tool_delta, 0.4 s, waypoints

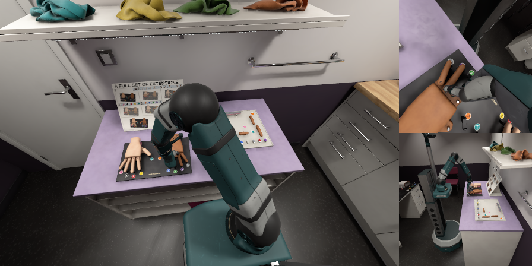R -153 732 407, -15 80 58, 21 60 -77, 0, tips 55 32 120, 21 48 121, 6 40 64. Base. Head -9 52. Camera 782, 0 78 62, 100 0 0

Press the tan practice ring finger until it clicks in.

R502503510500500500500t497524494i500500500m500500500 B500500500 E501500
